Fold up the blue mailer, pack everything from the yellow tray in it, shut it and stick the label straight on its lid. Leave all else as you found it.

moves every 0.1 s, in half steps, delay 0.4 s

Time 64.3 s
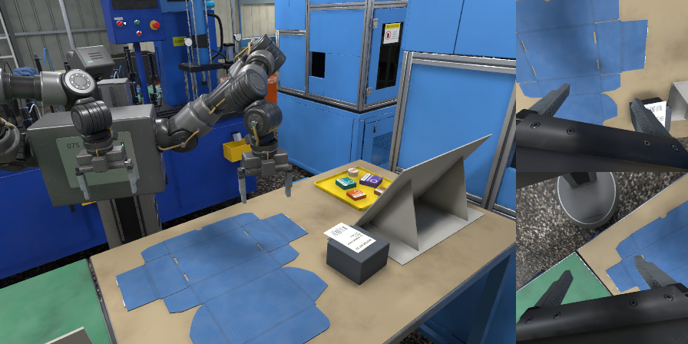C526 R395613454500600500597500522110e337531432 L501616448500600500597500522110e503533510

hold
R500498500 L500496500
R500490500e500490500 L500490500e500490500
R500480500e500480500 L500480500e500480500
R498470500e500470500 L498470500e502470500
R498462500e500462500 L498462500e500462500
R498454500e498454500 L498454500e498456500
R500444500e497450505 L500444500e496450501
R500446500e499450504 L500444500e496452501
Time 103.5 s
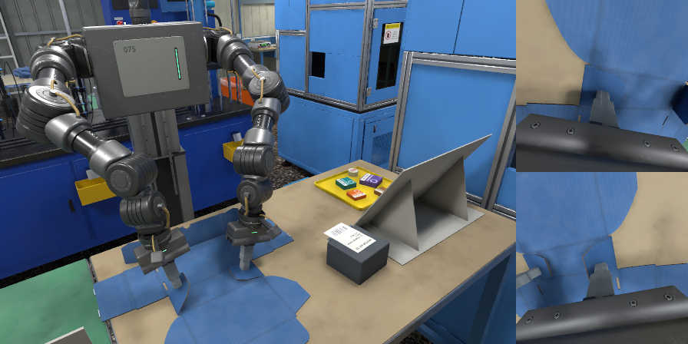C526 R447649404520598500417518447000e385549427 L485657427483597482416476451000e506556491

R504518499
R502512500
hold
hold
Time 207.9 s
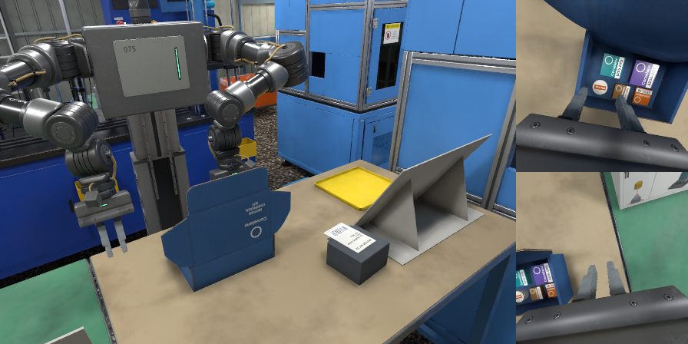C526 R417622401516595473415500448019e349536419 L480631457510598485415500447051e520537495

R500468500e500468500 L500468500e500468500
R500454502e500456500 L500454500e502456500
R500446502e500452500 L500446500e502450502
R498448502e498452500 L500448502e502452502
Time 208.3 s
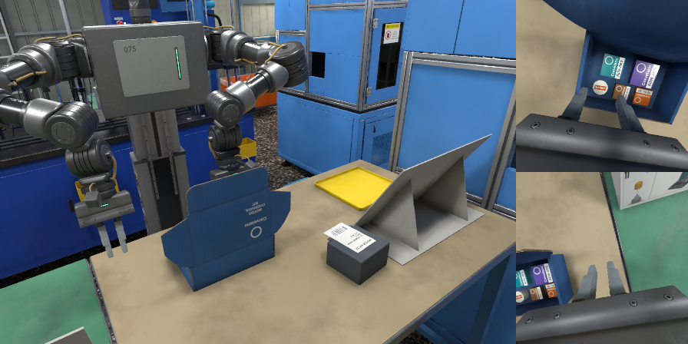C526 R418621401516595473415500448019e349535419 L481631457510598486415500447051e520537495

R500450500e500452500 L500450500e500450500
R500452500e500450500 L500452500e500450500
R500454500e500452500 L500454500e500452500
R500454500e500452500 L500456500e500454500
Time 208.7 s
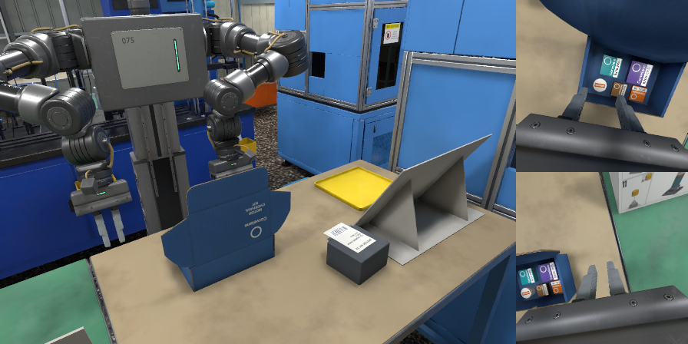C526 R418613401516595473415500448019e349528419 L480622457509598486415500447051e521529495

R500466500e500462500 L500466500e500464500
R500482500e500478500 L500482500e500480500
hold
L500500500
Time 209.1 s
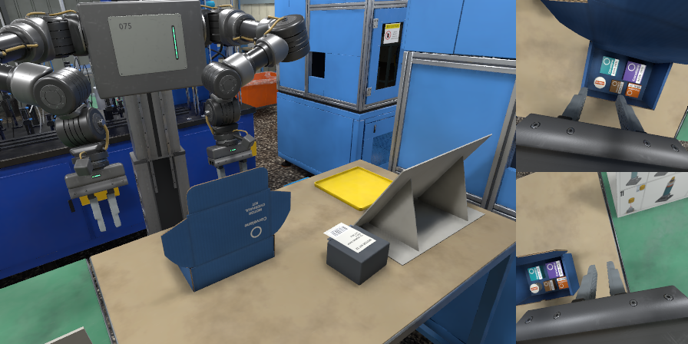C526 R418603401516595473415500448019e349518419 L480612457509598485415500447051e521519495

hold
hold
R500498502
R502500502503508495517 L506498501496492509500
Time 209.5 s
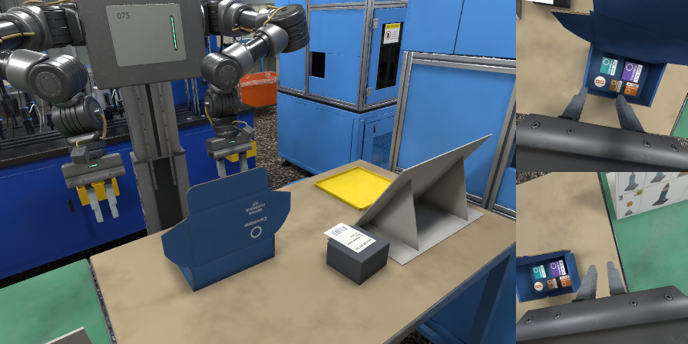C526 R417599401516595473415500448019e349513419 L481608457510598485415500447051e520514495

R510502500513522485500 L521494502485474529500
R518506496524538477500 L537492501477458549500
R524506497530544476500 L545488501475450560500
R526504499532544477500 L547488503480450563500
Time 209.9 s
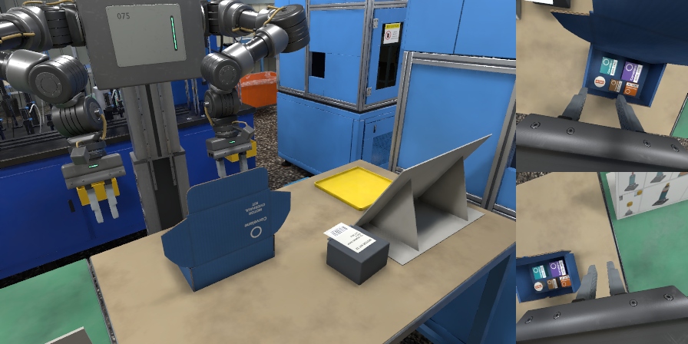C526 R417599401516595473415500448019e349513419 L481608457510598486415500447051e520514495

R522504500535544479500 L545486501485452566500
R518504496535544479500 L543484500489456569500e563542632
R515506495537544480500 L543480500494458573500
R517506495537544482500 L545480501498460574500
